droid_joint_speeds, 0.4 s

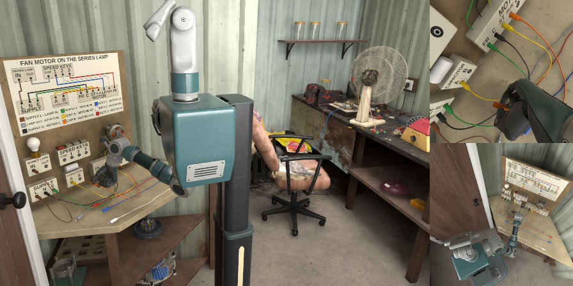R joints -13 15 50 112 29 -86 105, 349 -501 875, 79 22 -56, -35 -60 -72, 1, tips 18 35 106, 19 57 108, 7 45 64, -10 42 56, -22 42 51. Torso joints 770. Base. Camera 248 788 1520, -31 -88 -35, -94 34 0

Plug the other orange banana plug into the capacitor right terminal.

[0.45, 0.22, 0.10, -0.67, -0.01, -0.07, 0.45, 1.00, -0.001, 0.000, 0.002, 0.000, 0.000, 0.000, 0.000, 0.000, -0.003, 0.000, 0.000, 0.000, 0.000, 0.000, 0.000, -0.001, 0.000, 0.000, 0.000]
